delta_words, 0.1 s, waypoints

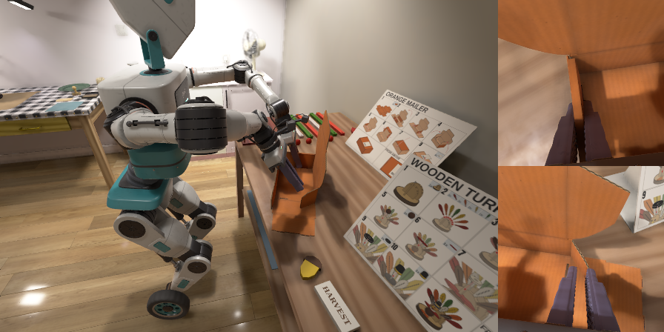R 164 494 623, 57 81 -10, -18 0 -98, 14. L 214 565 860, 39 92 -7, -19 1 -98, 9. Base. Camera 585, 0 56 83, 100 0 0

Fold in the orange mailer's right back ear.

R right 33 near 39 tipleft 1 L down 10 near 1 tipleft 1 close 1 B500500500
